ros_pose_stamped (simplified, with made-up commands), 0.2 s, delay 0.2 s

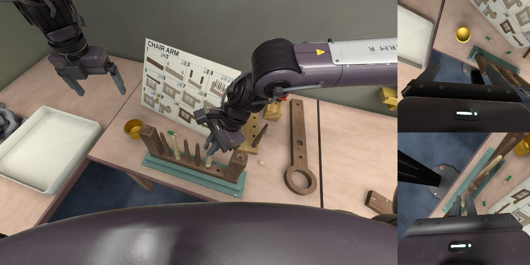R 335 -43 235, -14 34 -93, 93 37 0, 12. L 488 264 334, 0 0 -100, 0 -100 0, 110. Base. Camera 123 -2 685, 51 -2 -86, -4 -100 0
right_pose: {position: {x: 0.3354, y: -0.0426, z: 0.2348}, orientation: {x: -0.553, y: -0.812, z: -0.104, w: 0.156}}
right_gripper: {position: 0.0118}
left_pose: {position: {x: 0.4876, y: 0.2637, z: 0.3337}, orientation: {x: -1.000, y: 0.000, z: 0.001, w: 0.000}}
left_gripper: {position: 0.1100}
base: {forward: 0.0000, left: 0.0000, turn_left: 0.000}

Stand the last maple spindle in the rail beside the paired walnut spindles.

right_pose: {position: {x: 0.3351, y: -0.0439, z: 0.2139}, orientation: {x: -0.553, y: -0.812, z: -0.104, w: 0.158}}
right_gripper: {position: 0.0000}
left_pose: {position: {x: 0.4876, y: 0.2634, z: 0.3338}, orientation: {x: -1.000, y: 0.000, z: 0.002, w: 0.000}}
base: {forward: 0.0001, left: 0.0001, turn_left: 0.000}
